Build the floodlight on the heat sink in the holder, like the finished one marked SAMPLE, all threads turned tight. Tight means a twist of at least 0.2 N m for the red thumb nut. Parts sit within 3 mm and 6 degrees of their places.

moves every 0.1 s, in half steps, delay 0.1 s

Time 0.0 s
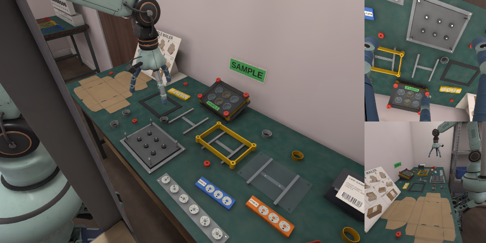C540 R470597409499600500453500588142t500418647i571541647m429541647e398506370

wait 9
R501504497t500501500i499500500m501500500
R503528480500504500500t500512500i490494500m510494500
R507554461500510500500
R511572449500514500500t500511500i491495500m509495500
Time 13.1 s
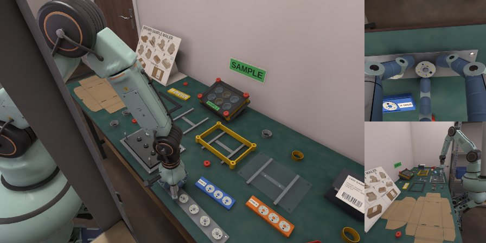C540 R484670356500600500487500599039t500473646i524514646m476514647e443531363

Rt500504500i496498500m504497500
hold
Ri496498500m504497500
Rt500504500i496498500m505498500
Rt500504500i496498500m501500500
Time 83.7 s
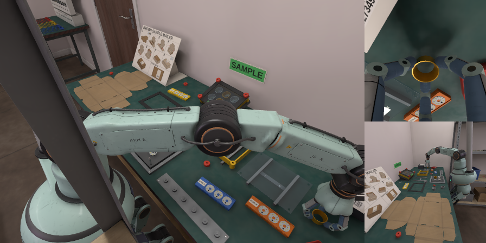C540 R599664327500600500440500420034t500476646i521513646m477514646e516581340

R500422500
R500440500
R500468500
R500490500
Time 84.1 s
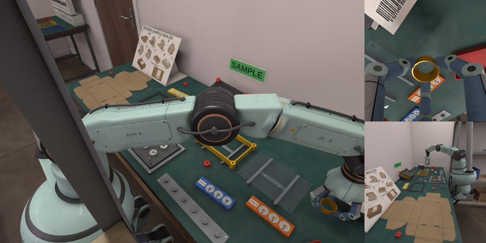C540 R599647327501600500441500420034t500476646i521513646m477514646e514573340

R500500500
hold
B499500500
B490500500
B475500500
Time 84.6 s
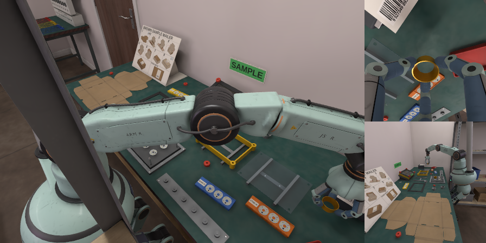C540 R599646327500600500440500420034t500476646i521513646m477514646e514573340

B461500501
B455500501
B458501501
Ri490493496m511494496 B469501501
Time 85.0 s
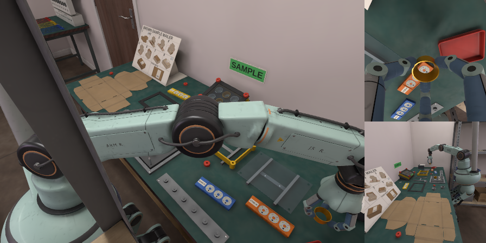C540 R588646317500600500441500420034t500476646i521513646m477514646e503573330

B486500500
hold
hold
hold
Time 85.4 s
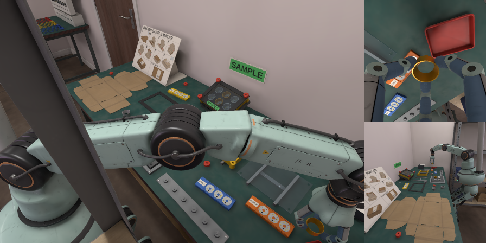C540 R582646312500600500441500420034t500476646i522512646m477514646e496573325

hold
hold
hold
R474500521500494500500
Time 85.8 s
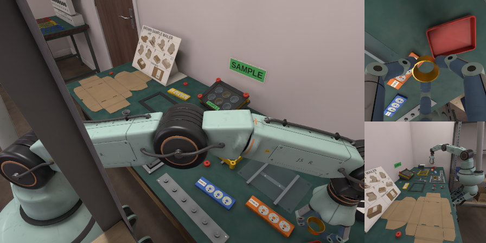C540 R582646313500600500441500420034t500476646i522512646m477514646e497573325

R441500543500488500500
R419498558500486500500
R412498563500484500500
R409500564501484502500
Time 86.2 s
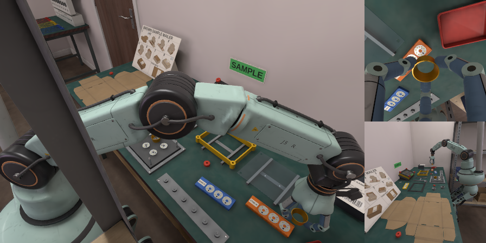C540 R572646320501600500447501415034t500476646i522512646m477514646e490554332

R409502564499484503500
R409502564499484503500
R411500563501484502500
R411500563501484502500
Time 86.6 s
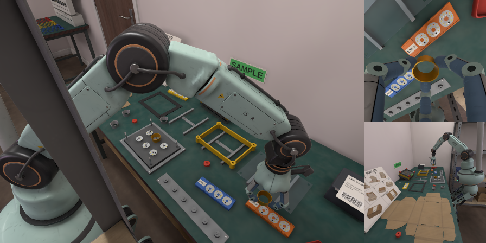C540 R552646335501600500458500409034t500476646i522512646m477514646e478537341

R409500566501484502500
R411500565501482502500
R411500565501482502500t500508497i488494495
R411500563501484502500
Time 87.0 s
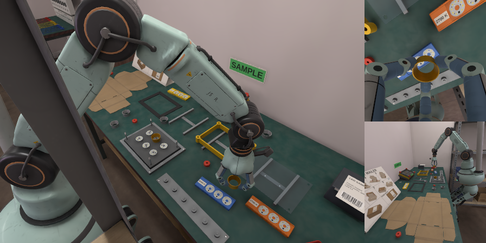C540 R532646349501600500470500405034t500476646i522512646m477514646e466526348

R409500566501484502500
R411500565501484502500
R411500565501484502500
R411500565501484502500
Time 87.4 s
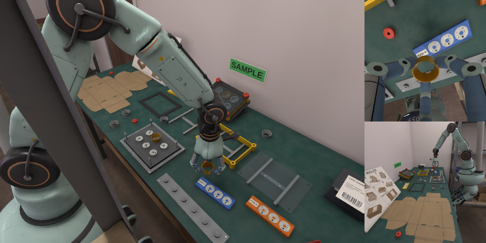C540 R512646363501600500482500402034t500476646i522513646m477514646e455519353

R411500563501484502500
R411500563501484502500
R411500565501484502500
R409500566501484502500
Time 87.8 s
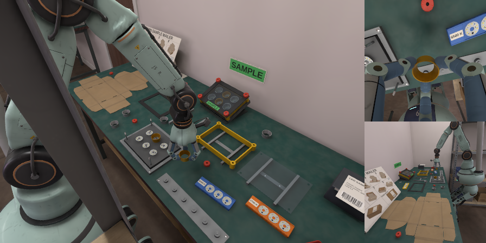C540 R492646377501600499494499400034t500476646i522513646m477514646e444514357

R409500566503482501500
R411500565503484501500
R410502568501484502500
R409502566501484504500
